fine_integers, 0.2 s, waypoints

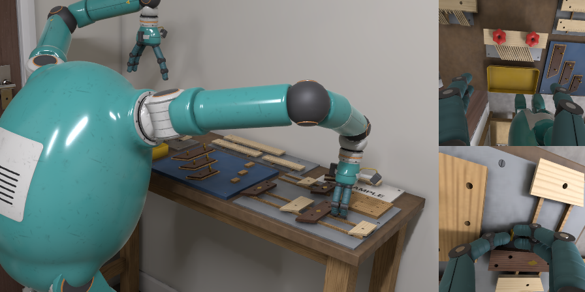R 395 -543 -5, -14 -3 -99, -96 -26 14, 5, tips 0 -11 129, 12 10 130, -12 11 130. L 439 198 236, 0 0 -100, 0 -100 0, 126, tips 0 75 145, 12 -74 147, -12 -74 147. Base. Camera -848 -1065 640, 75 56 -34, 61 -79 5
39482,-54276,-514,24033,-18450,-1328,460,0,-1125,12884,1151,1034,13016,-1152,1055,13028,43873,19827,23637,-31380,9,10,12610,0,7514,14544,1151,-7403,14656,-1151,-7403,14656,0,0,0

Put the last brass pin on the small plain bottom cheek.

39482,-54276,-814,24036,-18459,-1319,617,0,-1217,12939,1152,1097,13068,-1152,1152,13083,43863,19805,23686,-31380,9,3,12610,0,7514,14544,1151,-7403,14656,-1152,-7403,14656,1,-8,0
